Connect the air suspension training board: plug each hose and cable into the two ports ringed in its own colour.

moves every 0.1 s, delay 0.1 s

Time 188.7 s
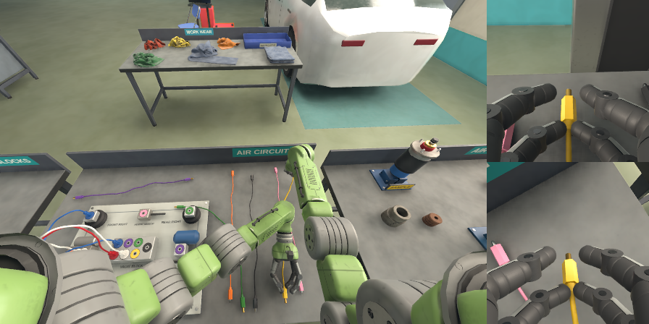C553 R563683376518591537589500455019t519483647i518518647m482512647r482495644e549613276 L535693258496544410400500504019t518517647i518482647m482492646r482511647e487624273

R499499499
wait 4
L499499499
hold
hold
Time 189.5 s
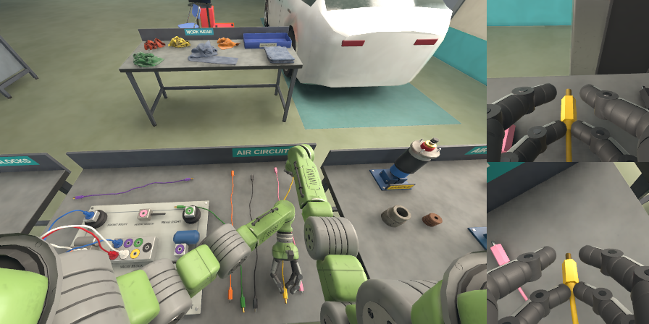C553 R563683376518591537589500455019t519483647i518518647m482512647r482495644e549613276 L535692258496544410400500504019t518517647i518482647m482492646r482511647e487624273

hold
R495494497500495500500 L498500498
R491488496499489500500 L498499498
R485480493498481500500 L497492500502500500500
R480475491497475501500 L496486503505499500500
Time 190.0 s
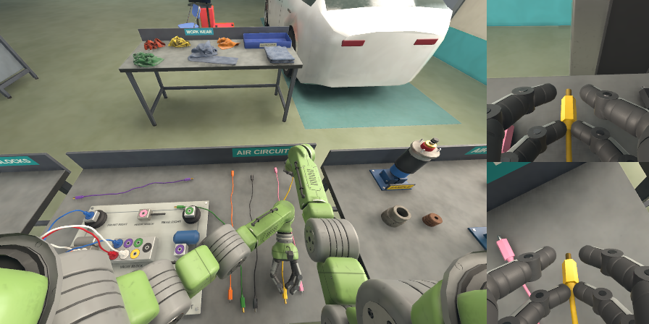C553 R561681375515591538593500462019t519483647i518518647m482512647r482495644e548612274 L535692258496543410400500504019t518517647i518482647m482492646r482511647e487624272

R477473489496471500500 L493486505512496500500
R475472489496470500500e500493497 L488489505519494500500e465502472
R473472490495470500500e499496501 L486493505523494501500e462506467
R472473490495471499500e498498504 L485497505523494501500
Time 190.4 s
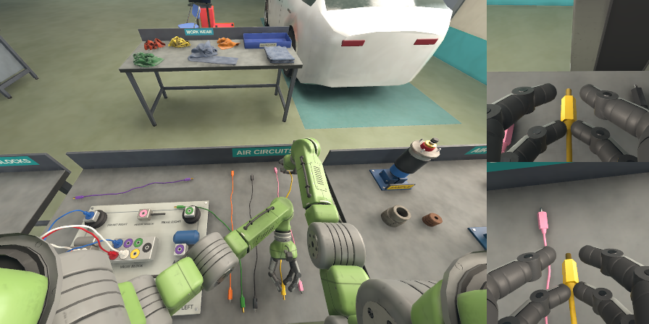C553 R552670372501593537600499500019t519483647i518518647m482512647r482495644e548609271 L532688260501558418400500499019t518517647i518482647m482492646r482511647e477623265

R472475490496471498500e497498506 L484498507522496501500
R471475490496470498500e496493507 L483496511522498502500
R470475490495470498500e495494510 L481493514521500502500e488499488
R470476489495471498500 L480492516520502502500e481501484
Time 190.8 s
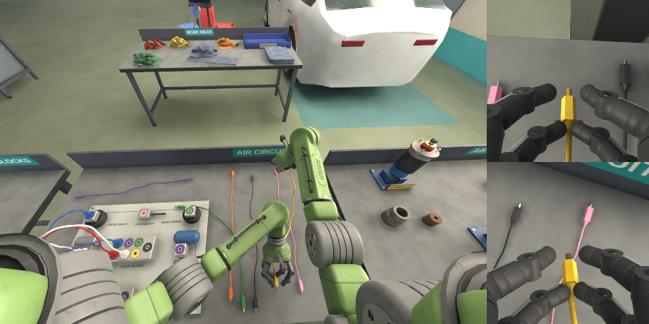C552 R540660368489595529591498542019t519483647i518518647m482512647r482495644e547608273 L526687265504582442400500492019t518517647i518482647m482492646r482511647e464625253

R468478489496471497500 L478491518520504501500
R467477489497471496500 L478490519519504501500
R466478489497471496500 L478489519518505502500
R466478489497471496500 L478489519518505502500
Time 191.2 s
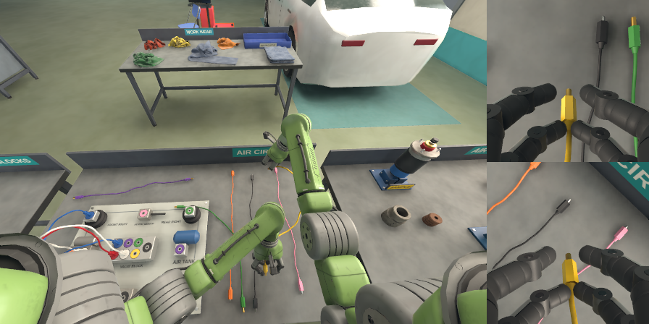C553 R527650363483597518566497575019t519483647i518518647m482512647r482495644e544604276 L518683273502595468400500496019t518517647i518482647m482492646r482511647e456625246

R466480489498471496500 L478489521518506501500
R466481489499472495500 L478489522517506500500
R465482489499472495500 L477488522516506500500
R465481489499472495500 L477488522517506500500
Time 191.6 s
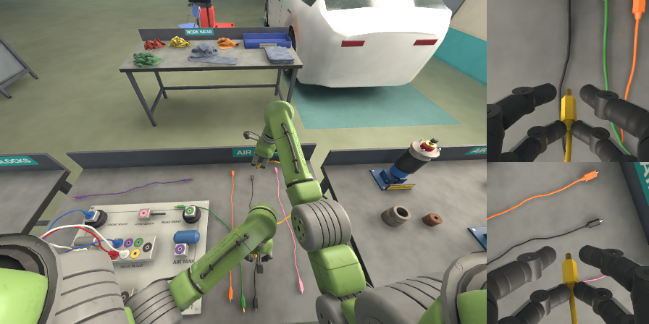C552 R513642359485598509529496596019t519483647i518518647m482512647r482495644e538598280 L508679283499600493400500504019t518517647i518482647m482492646r482511647e449627241

R464482489500472495500 L478488522517506499500
R464484489501473495500 L478488522516507499500
R466486490501475495500 L479488521515507499500
R471487491501478496500 L481489519513506499500
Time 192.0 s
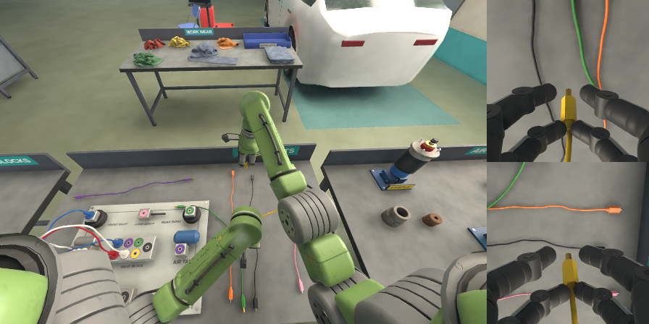C552 R498635355490599503488495599019t519483647i518518647m482512647r482495644e531592283 L499674294501599516401499513019t518517647i518482647m482492646r482511647e442630235

R479490493501484498500 L487492514510504499500
R487494495501490499500 L492495508506502499500
L497498503503501500500
R500498499501498500500 L500499501
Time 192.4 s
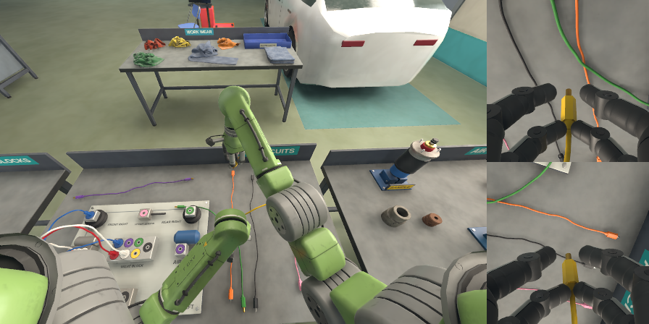C552 R489631352494600503464495593019t519483647i518518647m482512647r482495644e525590284 L493670301505595530402499520019t518517647i518482647m482492646r482511647e438632230

hold
hold
hold
hold
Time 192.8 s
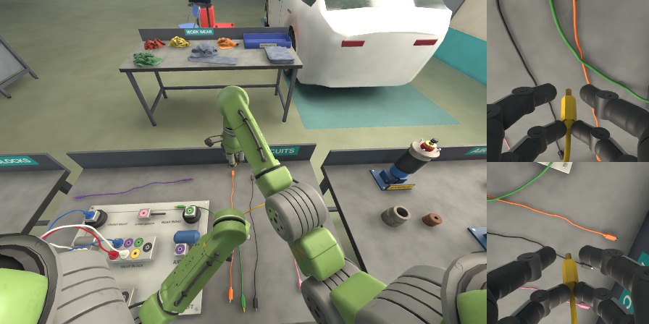C552 R488631352494600503462495593019t519483647i518518647m482512647r482495644e525590283 L493670301505595530402499520019t518517647i518482647m482492646r482511647e438632230

L501500498
R502500499 L502500498
L502500499
R501499499
hold
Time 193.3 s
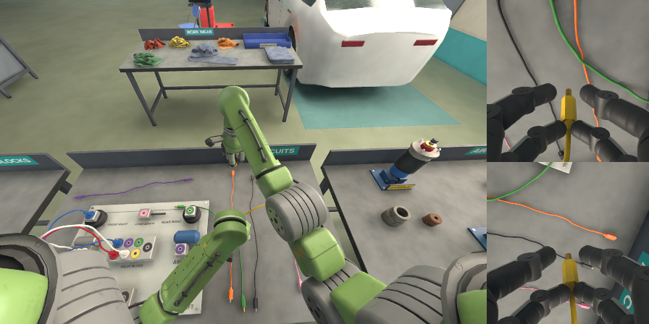C552 R489631352494600503463495593019t519483647i518518647m482512647r482495644e525590283 L493670301505595530402499520019t518517647i518482647m482492646r482511647e438632230

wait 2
B500500501
B497501508
B492503521
B486504536
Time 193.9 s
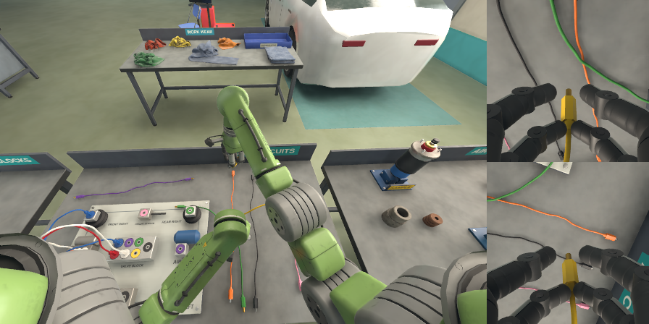C553 R489631352494600503463495593019t519483647i518518647m482512647r482495644e525590283 L493670301505595530402499520019t518517647i518482647m482492646r482511647e438632230

B480505550
B476506560
B473508568
B471508574
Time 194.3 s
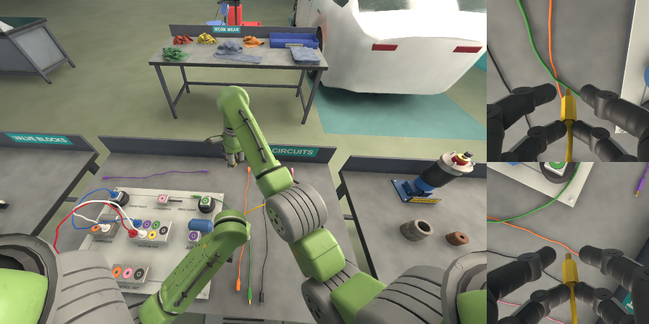C553 R489631351494600503463495593019t519483647i518518647m482512647r482495644e525590282 L493670300505595530402498520019t518517647i518482647m482492646r482511647e437632229

B470508576
B470507575
B472507571
B475506565
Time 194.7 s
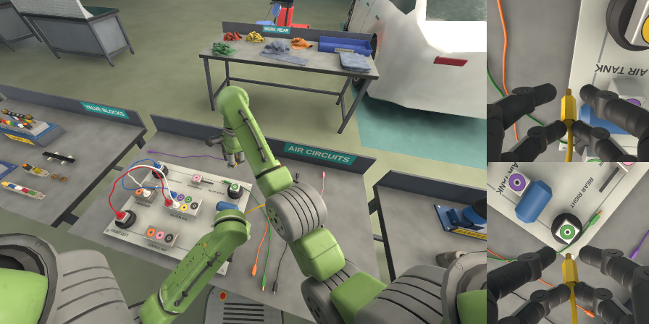C553 R489631352494600503463495593019t519483647i518518647m482512647r482495644e526590283 L494670301505595530402499520019t518517647i518482647m482492646r482511647e438632230

B478506556
B483505544
B488504531
B494502516
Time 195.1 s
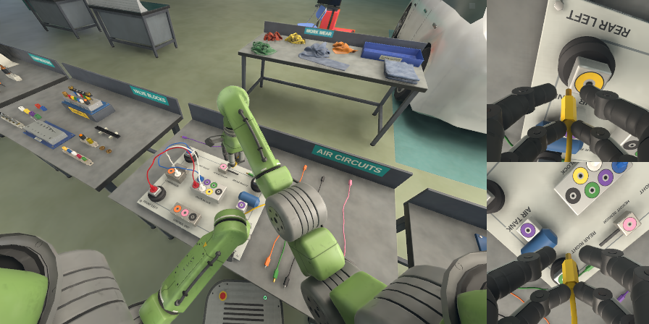C552 R489631353494600504463495593019t519483647i518518647m482512647r482495644e526590284 L494670302505595531402499520019t518517647i518482647m482492646r482511647e438632231

hold
hold
hold
hold
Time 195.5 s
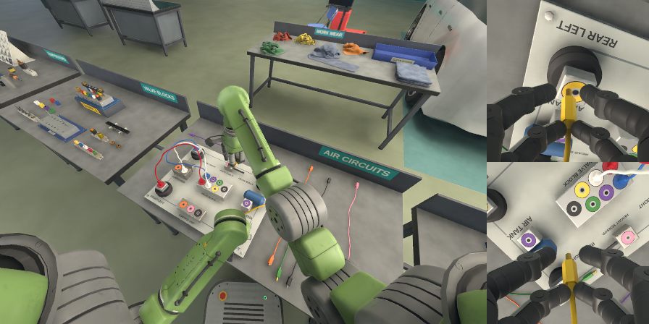C552 R489631352494600503463495593019t519483647i518518647m482512647r482495644e525590284 L494670301505595530402499520019t518517647i518482647m482492646r482511647e438632230

hold
hold
hold
hold
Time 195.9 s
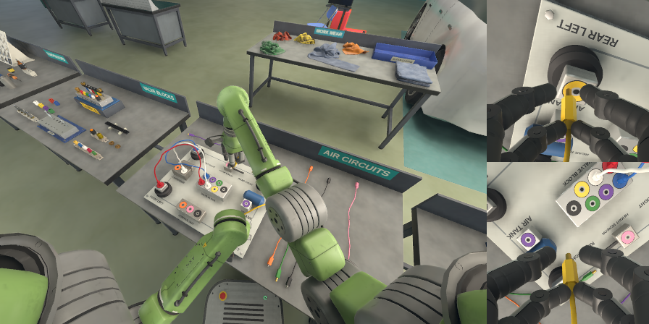C552 R489631352494600503463494593019t519483647i518518647m482512647r482495644e525590283 L493670301505595530402499520019t518517647i518482647m482492646r482511647e438632230

hold
hold
hold
hold
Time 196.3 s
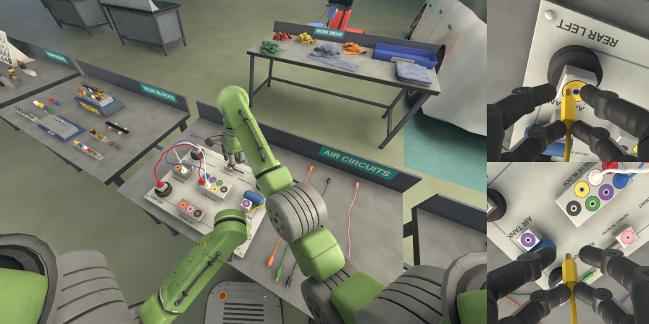C553 R489631352494600503463495593019t519483647i518518647m482512647r482495644e525590283 L493670301505595530402499520019t518517647i518482647m482492646r482511647e438632230

hold
R490497501501497498500 L498496499503502499500
R479494504502493496500 L496493500506503499500
R466490508503488494500 L494493499510504498500
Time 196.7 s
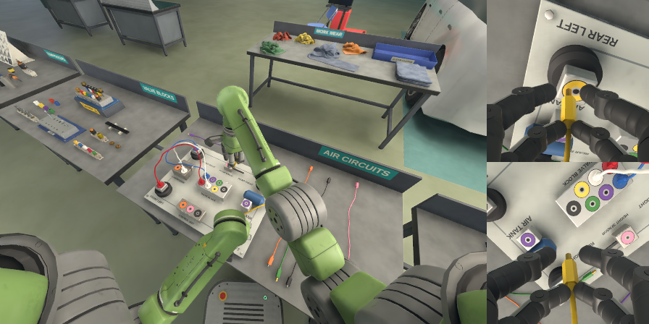C552 R487630353495600504461495592019t519483647i518518647m482512647r482495644e524589284 L493670301505595532402499521019t518517647i518482647m482492646r482511647e437632229

R460488509504486493500 L492495498512505497500
R466488507504488494500 L494502498509504497500
R478491504503493496500 L497507498
R491495501502496499500 L501506498502500500500
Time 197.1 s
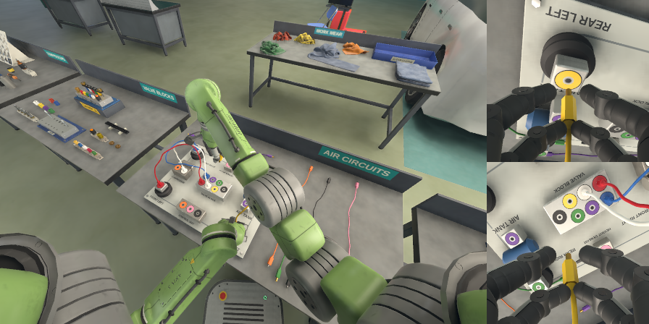C553 R474626356503600507446496584019t519483647i518518647m482512647r482495644e513584289 L491668301511589544404499526019t518517647i518482647m482492646r482511647e430632223

hold
L503500499500500500500
R501499499
hold
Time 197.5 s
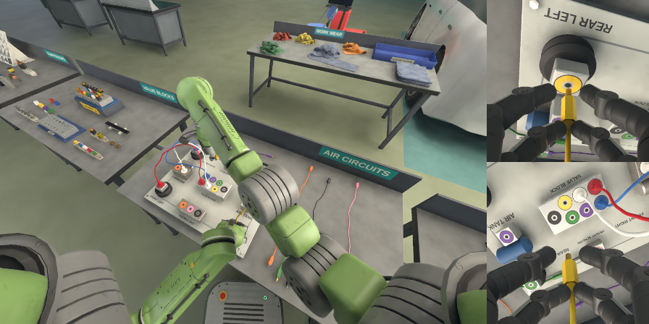C552 R471625357504600509443495582019t519483647i518518647m482512647r482495644e511583290 L491670301511589545404499527019t518517647i518482647m482492646r482511647e429632222

hold
hold
hold
hold
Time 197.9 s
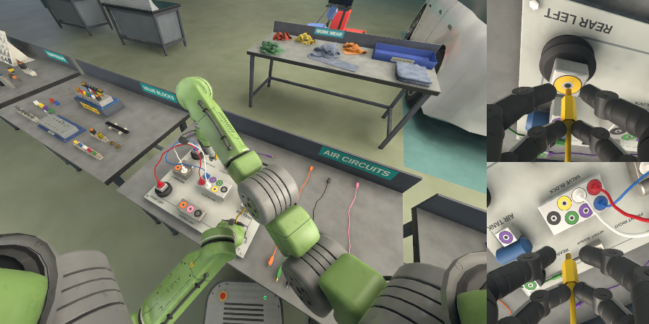C552 R471625357504599509443495582019t519483647i518518647m482512647r482495644e511583290 L491670301511589545404499527019t518517647i518482647m482492646r482511647e429632222

hold
hold
L501502500
L502505501501500500500
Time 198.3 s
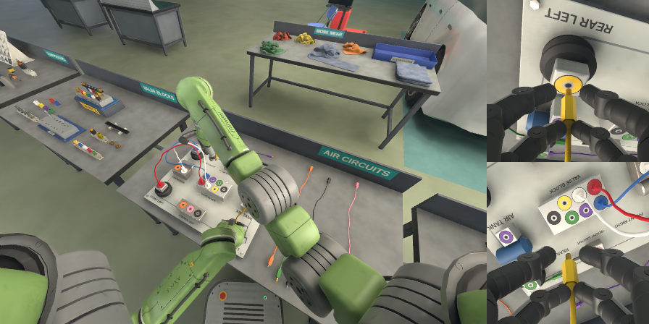C552 R471625357504600509443495582019t519483647i518518647m482512647r482495644e511583290 L491670301511589545404499527019t518517647i518482647m482492646r482511647e429632222

L502507500
L501507499
L500508499500500500500
L501509500500500499500
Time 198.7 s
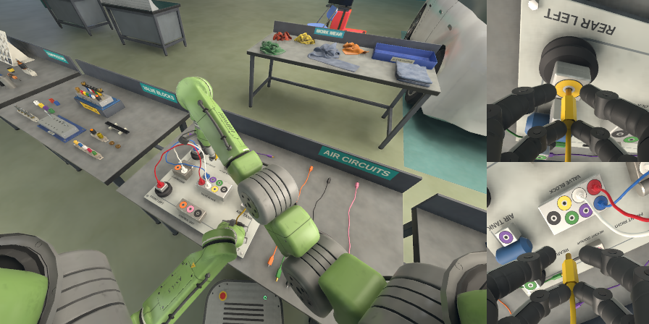C552 R471625357504600509443495582019t519483647i518518647m482512647r482495644e511583290 L491673302511588545404499527019t518517647i518482647m482492646r482511647e429633222

L500515499
L500519499
L499521498m500506497
L499523497m500510495
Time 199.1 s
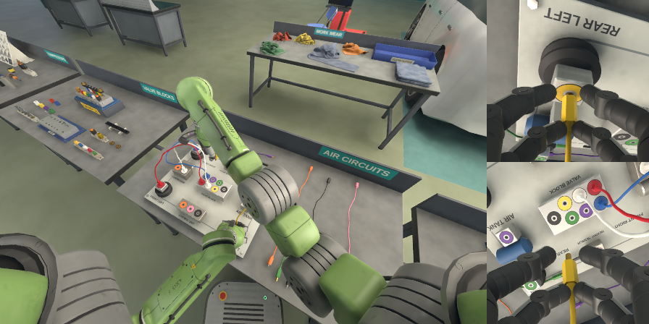C552 R471625357504599509443495582019t519483647i518518647m482512647r482495644e511583291 L491675303513587547404500526019t518517647i518482647m482492645r482512646e428633222

Lm500515492
L500518499m500521489
hold
hold
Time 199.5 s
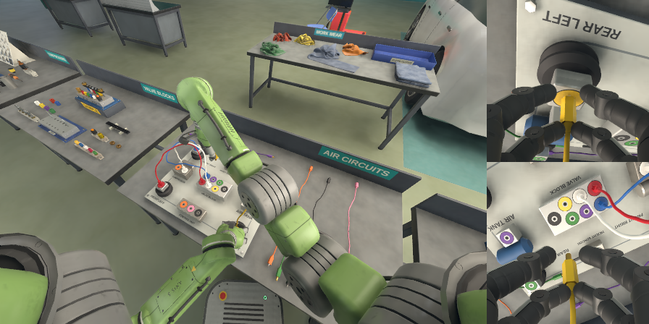C552 R471625358504599509443495582019t519483647i518518647m482512647r482495644e511583291 L491677303513586549403500526019t518517647i518482647m482491644r482511645e427634222

Lm500521490
hold
hold
L500516499
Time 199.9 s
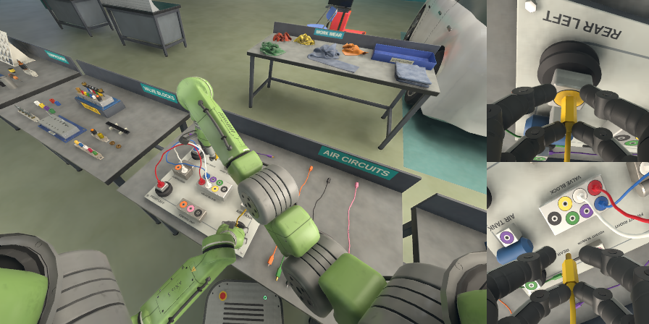C552 R471625358504599509443494582019t519483647i518518647m482512647r482495644e511583291 L491677303513586549403500526019t518517647i518482647m482491644r482511645e427634222

L500511499
L500505499
L500500499
L501496499m500507498
L501496499498500500500m500512495
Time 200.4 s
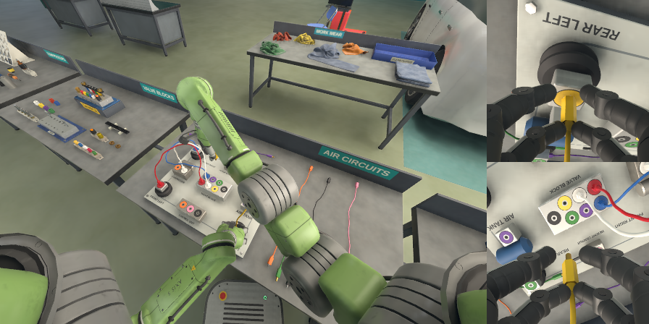C552 R471625357504600509443495582019t519483647i518518647m482512647r482495644e511583290 L491676302512588547404499527019t518517647i518482647m482491645r482511646e428633221

Lm500518492
Lm500522489
Lm500523487
R502501498 Lm500501498r500504499
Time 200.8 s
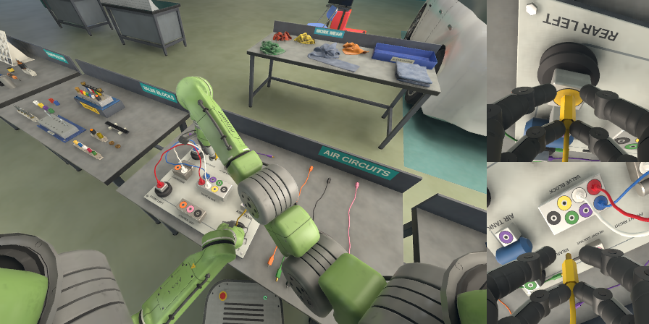C552 R471625357504600509443495582019t519483647i518518647m482512647r482495644e511583290 L491676302512588545404500526019t518517647i518482647m482491646r482510647e428633221

R502507494499497500500 L500499499m500489501r500510500
R502516489499494501500 L499498499m500487501r500511500
R500532484500490500500e504511494 L498493495m500487501r500508500e498505500
R497545482501488499500 L499487492502500500500m500496500r500501500
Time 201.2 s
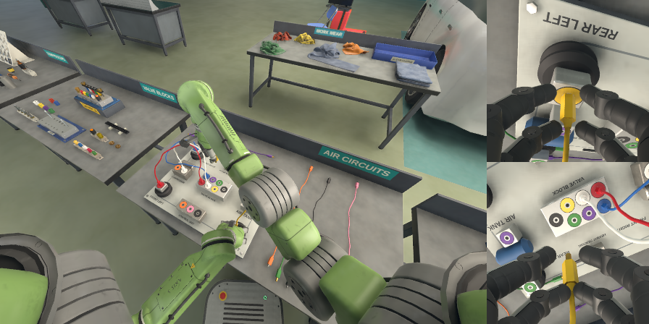C553 R471628355503600508439495579019t519483647i518518647m482512647r482495644e512586288 L491675302513588545404500527019t518517647i518482647m482485646r482517647e428633221

R493552484504488496500 L502490495508500498500m500501500
R490553488507488494500 L505498500514500497500m500503500
R487552493511488491500 L509505497518497496500
R487551497514489490500 L511505490520494496500r500499500
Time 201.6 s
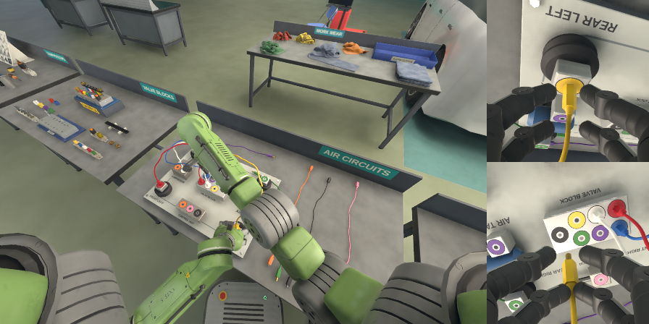C552 R468648350506599514426495567019t519483647i518518647m482512647r482495644e512597282 L491671301515583554404500526019t518518647i518482647m482481647r482518647e422633220

R489547499514491490500 L513498481519494496500
R492542500512492492500 L514491477516495496500
R496532500508495495500 L511490480511497497500
R500521500504498498500 L508492486507498499500
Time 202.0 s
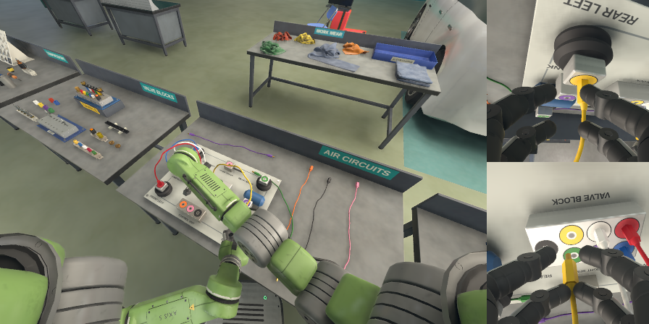C552 R464668350517593532417496555019t519483647i518518647m482512647r482495644e509609276 L496670295514565574402499519019t518518647i518482647m482482646r482518646e412633234

R501509499 L504496492
R501503499501500501500
R500500499
hold
